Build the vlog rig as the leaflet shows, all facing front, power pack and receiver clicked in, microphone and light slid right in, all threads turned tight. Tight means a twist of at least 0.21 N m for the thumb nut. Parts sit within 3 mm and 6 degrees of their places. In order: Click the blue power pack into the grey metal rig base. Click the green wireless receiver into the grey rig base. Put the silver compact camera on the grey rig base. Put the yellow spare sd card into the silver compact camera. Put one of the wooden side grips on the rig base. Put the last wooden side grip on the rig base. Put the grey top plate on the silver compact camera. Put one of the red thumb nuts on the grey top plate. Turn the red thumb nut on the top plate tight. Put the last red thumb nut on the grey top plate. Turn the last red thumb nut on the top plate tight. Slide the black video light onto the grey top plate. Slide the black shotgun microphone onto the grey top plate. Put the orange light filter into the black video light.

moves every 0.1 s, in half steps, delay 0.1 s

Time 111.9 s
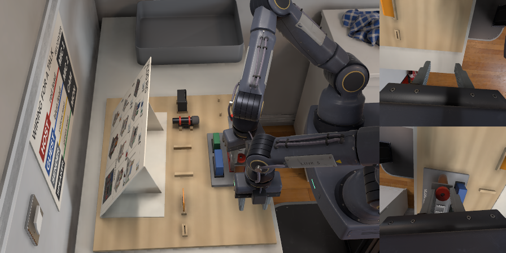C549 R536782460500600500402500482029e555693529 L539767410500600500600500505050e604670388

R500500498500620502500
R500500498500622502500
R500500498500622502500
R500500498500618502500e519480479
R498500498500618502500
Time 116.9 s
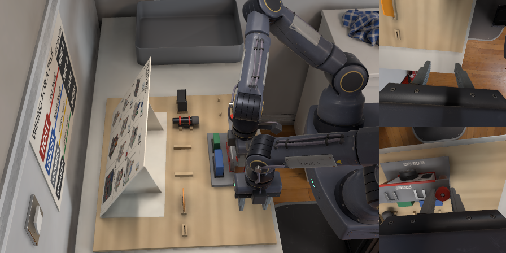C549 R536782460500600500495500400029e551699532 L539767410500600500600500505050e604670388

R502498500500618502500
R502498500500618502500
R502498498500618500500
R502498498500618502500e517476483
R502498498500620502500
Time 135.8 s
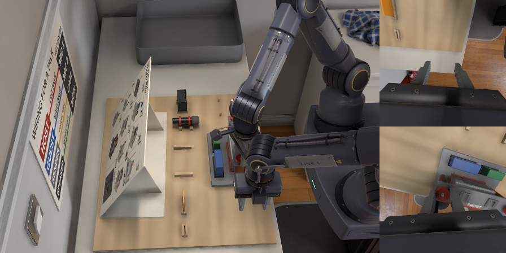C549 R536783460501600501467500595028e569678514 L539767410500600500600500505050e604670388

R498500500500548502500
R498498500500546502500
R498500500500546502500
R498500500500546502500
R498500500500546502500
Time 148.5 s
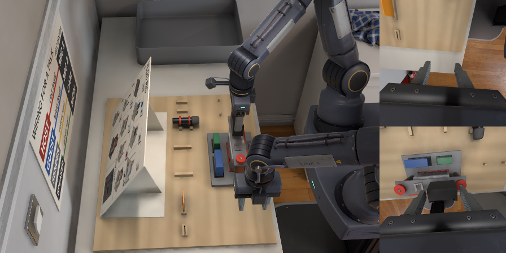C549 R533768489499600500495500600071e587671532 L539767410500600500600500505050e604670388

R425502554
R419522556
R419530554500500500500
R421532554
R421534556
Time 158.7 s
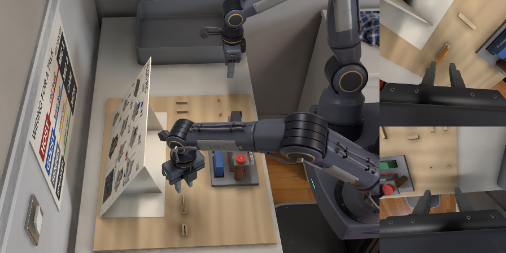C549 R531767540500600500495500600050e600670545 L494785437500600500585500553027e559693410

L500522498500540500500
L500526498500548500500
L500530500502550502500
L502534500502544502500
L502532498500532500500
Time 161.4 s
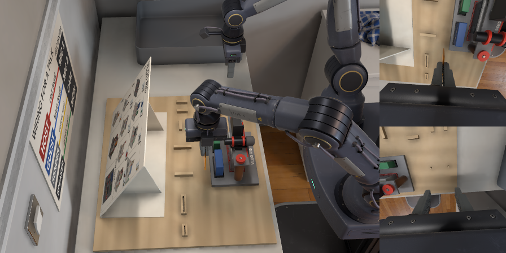C549 R531767540500600500495500600050e599670545 L511766457500600500600500506002e570682412

L561450567500502498500
L561448567
L561448567
L561452567
L557466563
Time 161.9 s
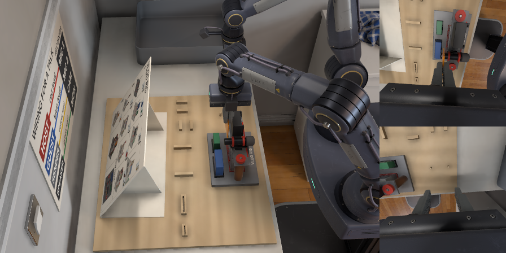C549 R531767540500600500495500600050e599670545 L527752476500600500600500505002e578676419

L551484557
L536508538
L519526517
L508528504
L502518500
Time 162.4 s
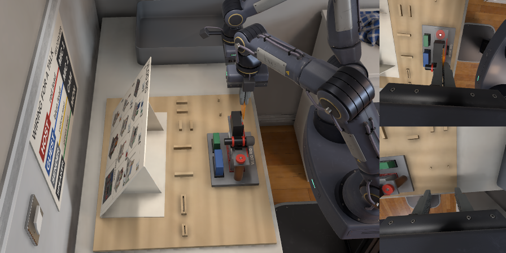C549 R531767540500600500495500600050e599670545 L538751489501600500600499505002e580675425

L502508496
hold
hold
hold
L502500498
L502504500
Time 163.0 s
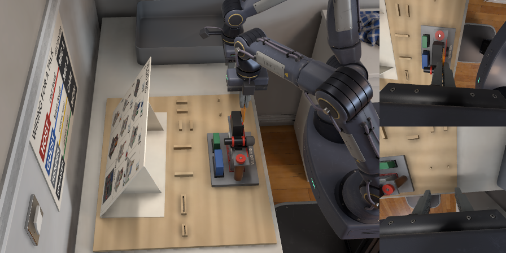C549 R531767540500600500495500600050e599670545 L538754489501600500600499505002e580676425

L504508500
L504510498
L500508498
L496504498
L496504498
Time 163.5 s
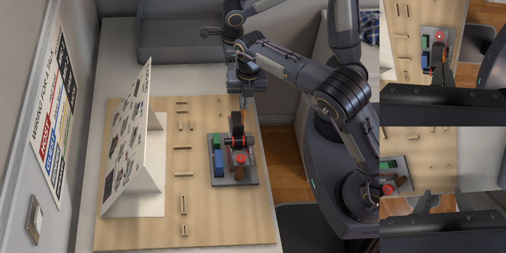C549 R531767540500600500495500600050e599670545 L538756489501600500600499505002e579676426

L498506498
L502510498
L504510498
L504510496
L504508498
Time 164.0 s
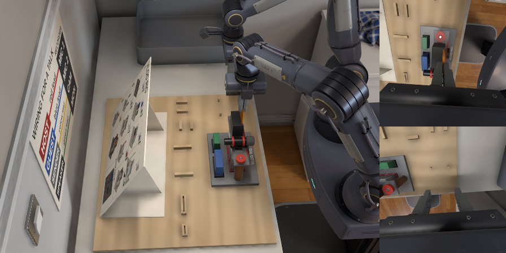C549 R531767540500600500495500600050e599670545 L538758489501600500600499505002e578677426

L502508498
L502510498
L502510498
L502510498
L502510498
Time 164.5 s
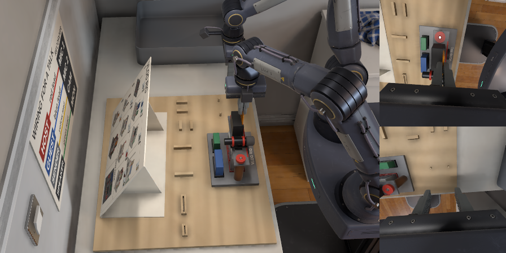C549 R531767540500600500495500600050e599670545 L538761489501600500600499505002e578677426

L502510498
L502510498
L502510498
L502510498
L502510498
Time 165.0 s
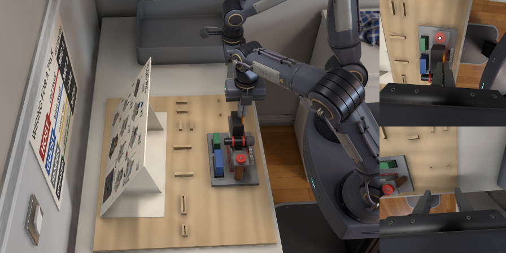C549 R531767540500600500495500600050e599670545 L538764489501600500600499505002e577678427

L502510498
L502510498
L502508496
hold
L502500498
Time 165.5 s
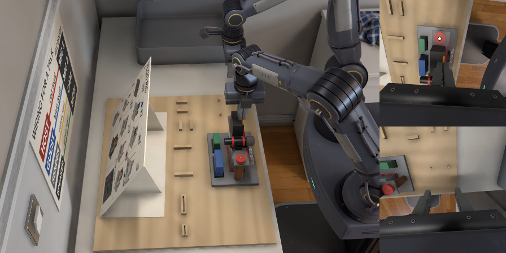C549 R531767540500600500495500600050e599670545 L538767489501600500600499505002e576678427

hold
hold
L502498498500500500511
hold
hold
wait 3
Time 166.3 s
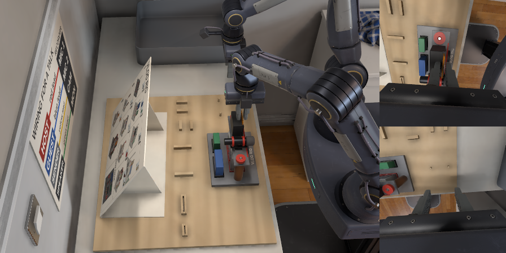C549 R531767540500600500495500600050e599670545 L538767489501600500600499505013e576678428

L502492498
L502472496
L507452484500500502540
L514446457500500502540
L524450429500500500540
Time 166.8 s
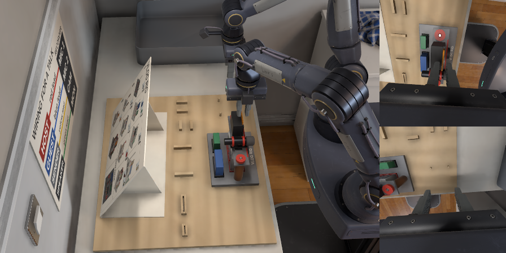C549 R531767540500600500495500600050e599670545 L538760486500600500600500505013e578677425

L526458415500500498540
L527464409500500500540
L527468409500500500540
L529468411500500500540
L526470417498500500527
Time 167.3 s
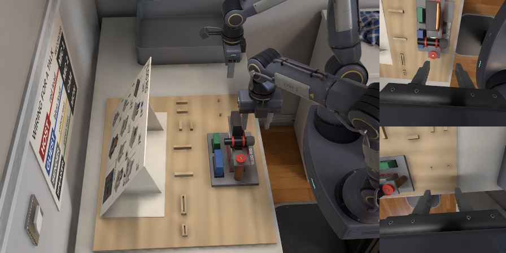C549 R531767540500600500495500600050e599670545 L545750463500600500600500505060e592669407

L522476431
L517482449
L512488467
L507494482
hold
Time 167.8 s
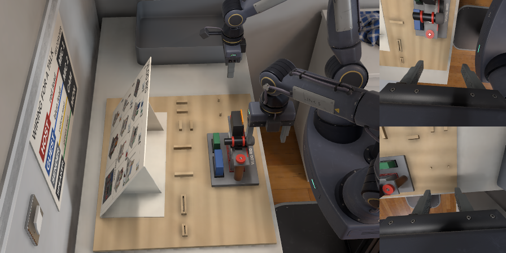C549 R531767540500600500495500600050e599670545 L549745448500600500600500505080e604667396

hold
hold
hold
hold
hold
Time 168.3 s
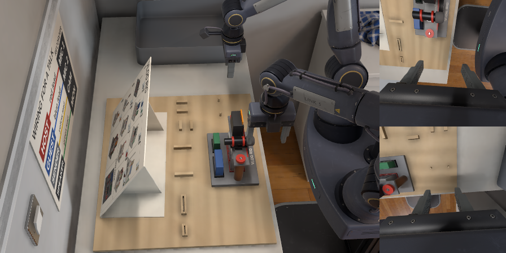C549 R531767540500600500495500600050e599670545 L549745448500600499600500505080e604667396

hold
hold
hold
hold
hold
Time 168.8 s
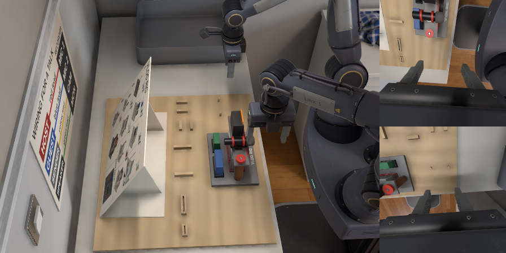C549 R531767540500600500495500600050e599670545 L549745448500600499600500505080e604667396

done
